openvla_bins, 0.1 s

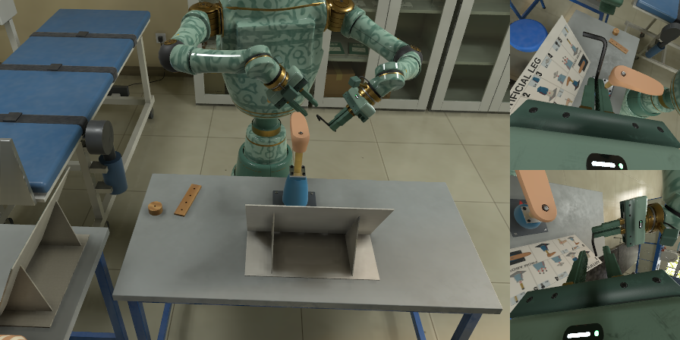R 153 -180 1302, 70 49 52, 70 -62 -35, 30. L 236 -135 1366, -70 62 35, -16 -62 77, 4. Base. Camera 1868, 1 -78 -62

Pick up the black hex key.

129 128 129 128 128 128 69 128 128 128 128 128 128 0 128 128 128
